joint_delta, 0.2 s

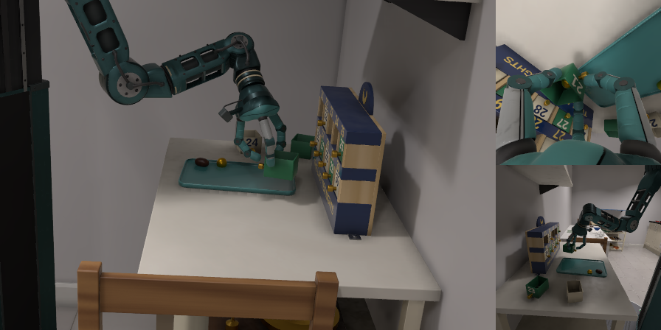R joints -53 16 94 -51 -101 -90, 418 273 92, 26 6 -96, -67 73 -14, 47, tips 0 -38 152, 16 9 147, -34 19 152. Torso joints 781. Base. Camera 1025 -971 583, -43 83 -35, 87 48 7

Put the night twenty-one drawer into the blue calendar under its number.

R447532512486493473485t500513496i500500501m517490495 B500500500
